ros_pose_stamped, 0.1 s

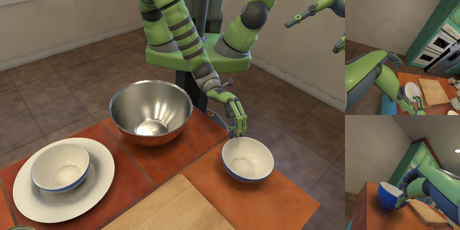R 691 116 80, 71 28 -65, 60 24 76, 39, tips 15 15 146, 23 69 144, 6 70 143. L 557 279 348, 60 -57 -56, -64 -76 8, 118, tips 15 27 141, 23 -110 144, 6 -110 144. Camera 1197 -45 631, -71 -4 -70, -9 99 3
right_pose: {position: {x: 0.6907, y: 0.1160, z: 0.0799}, orientation: {x: 0.509, y: 0.751, z: 0.348, w: 0.237}}
right_gripper: {position: 0.0392}
right_thumb: {thumb_x: 0.0153, thumb_y: 0.0152, thumb_z: 0.1465}
right_index: {index_x: 0.0233, index_y: 0.0688, index_z: 0.1437}
right_middle: {middle_x: 0.0060, middle_y: 0.0701, middle_z: 0.1432}
left_pose: {position: {x: 0.5568, y: 0.2786, z: 0.3475}, orientation: {x: 0.835, y: -0.285, z: 0.428, w: 0.195}}
left_gripper: {position: 0.1181}
left_thumb: {thumb_x: 0.0151, thumb_y: 0.0275, thumb_z: 0.1409}
left_index: {index_x: 0.0232, index_y: -0.1102, index_z: 0.1438}
left_middle: {middle_x: 0.0061, middle_y: -0.1103, middle_z: 0.1437}

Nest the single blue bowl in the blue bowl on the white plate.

right_pose: {position: {x: 0.6997, y: 0.1197, z: 0.0579}, orientation: {x: 0.508, y: 0.750, z: 0.351, w: 0.238}}
right_gripper: {position: 0.0303}
right_thumb: {thumb_x: 0.0153, thumb_y: 0.0202, thumb_z: 0.1465}
right_index: {index_x: 0.0233, index_y: 0.0637, index_z: 0.1437}
right_middle: {middle_x: 0.0060, middle_y: 0.0661, middle_z: 0.1432}
left_pose: {position: {x: 0.5564, y: 0.2785, z: 0.3477}, orientation: {x: 0.835, y: -0.285, z: 0.429, w: 0.195}}
